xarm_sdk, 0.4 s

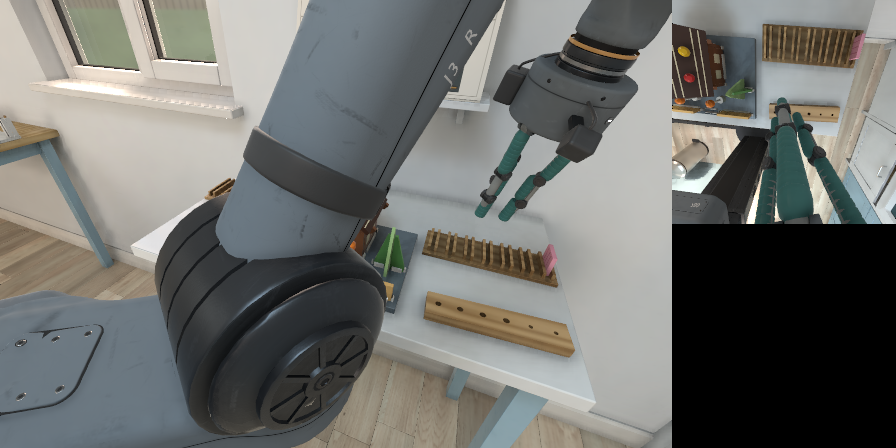R 508 -289 1014, 17 18 -97, 72 -69 0, 27. Base. Camera 48 -207 1248, 77 29 -56, 36 -93 1
arm.set_servo_cartesian([508.0, -288.8, 1014.1, 179.8, -14.2, 46.3])
arm.set_gripper_position(177)
base.move(0.0, 0.0, 0.0)

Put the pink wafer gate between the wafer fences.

arm.set_servo_cartesian([552.4, -362.1, 1005.8, 178.9, -15.3, 29.2])
base.move(0.0, -0.1, 0.0)
